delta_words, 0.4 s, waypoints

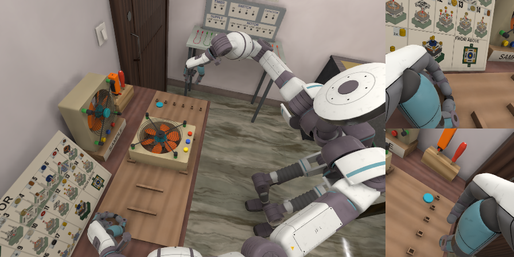R 74 680 960, 0 100 1, -98 0 18, 13, tips 22 34 153, 23 82 154, 9 54 93. L -207 854 276, 18 66 73, 97 1 -25, 2, tips 24 -41 133, 28 -70 136, 9 -55 83. Base. Camera 1697, 8 74 66, 99 -11 0

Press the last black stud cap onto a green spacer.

R right 0 open 1t500500500i500500500m500500501 L down 6 close 2t500497499i501503498m500500499
